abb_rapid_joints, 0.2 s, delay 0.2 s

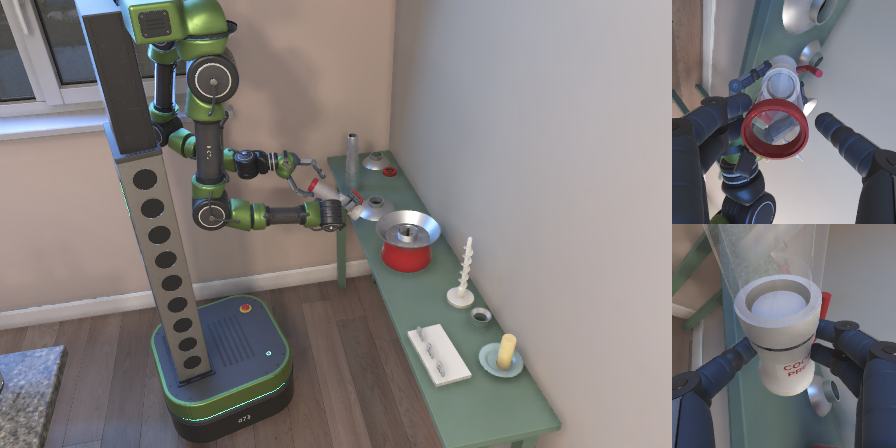R joints 13 -15 97 45 -77 -42, 490 -132 810, 77 59 -23, 47 -28 84, 39, tips 0 -29 145, 12 28 146, -12 27 146. L joints -54 -25 112 -97 -36 -57, 405 -59 887, 66 -51 -56, 69 13 71, 53, tips 0 35 145, 12 -34 147, -12 -36 147. Torso joints 633. Base. Camera -201 -1447 1806, 36 73 -58, 89 -45 -1
T_ROB_R: MoveAbsJ [13.1,-14.6,97.4,44.5,-76.7,-41.8], vmax, fine, tool0;
T_ROB_R: g_MoveTo 39.4;
T_ROB_R: Set_thumb [0.0,-28.9,144.9];
T_ROB_R: Set_index [11.5,28.1,145.8];
T_ROB_R: Set_middle [-11.5,27.1,145.6];
T_ROB_L: MoveAbsJ [-53.9,-24.7,111.5,-97.2,-36.4,-56.6], vmax, fine, tool0;
T_ROB_L: g_MoveTo 53.2;
T_ROB_L: Set_thumb [0.0,35.1,144.9];
T_ROB_L: Set_index [11.5,-34.3,146.5];
T_ROB_L: Set_middle [-11.5,-36.1,146.8];
Set_torso [632.7];
Set_base [0.0,0.0,0.0];

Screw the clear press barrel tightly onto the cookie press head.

T_ROB_R: MoveAbsJ [13.1,-14.7,97.5,44.5,-76.7,-41.7], vmax, fine, tool0;
T_ROB_R: g_MoveTo 24.4;
T_ROB_R: Set_thumb [0.0,2.2,133.3];
T_ROB_R: Set_index [11.5,1.2,136.3];
T_ROB_R: Set_middle [-11.5,1.4,136.3];
T_ROB_L: MoveAbsJ [-58.6,-19.4,115.5,-61.3,-70.4,-40.4], vmax, fine, tool0;
T_ROB_L: g_MoveTo 53.1;
T_ROB_L: Set_thumb [0.0,34.9,145.0];
T_ROB_L: Set_index [11.5,-33.7,146.6];
T_ROB_L: Set_middle [-11.5,-34.3,146.7];
